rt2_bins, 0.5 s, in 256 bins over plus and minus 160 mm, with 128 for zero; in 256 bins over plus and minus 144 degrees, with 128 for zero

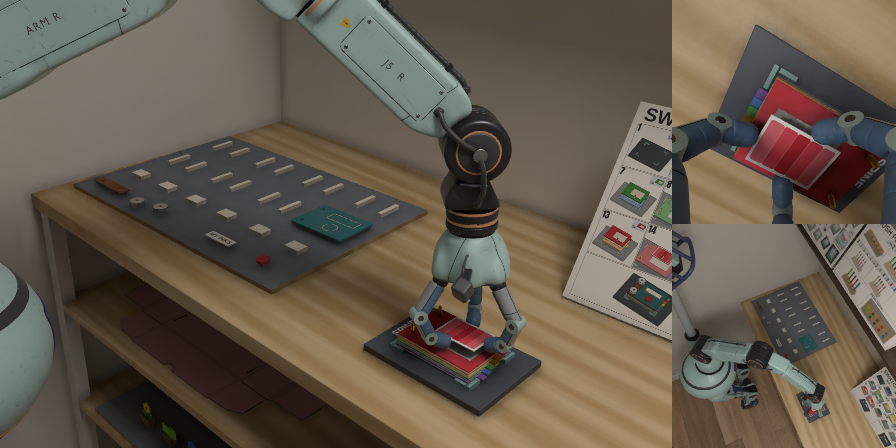R 407 -459 41, 0 -10 -100, 1 100 -10, 48, tips 0 -31 134, 29 15 134, -29 15 134. Base. Camera -264 -878 580, 64 62 -44, 70 -71 2

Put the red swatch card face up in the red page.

0 128 129 124 128 128 128 194 128 128 128 128 128 128 128 128 128 128 128 128
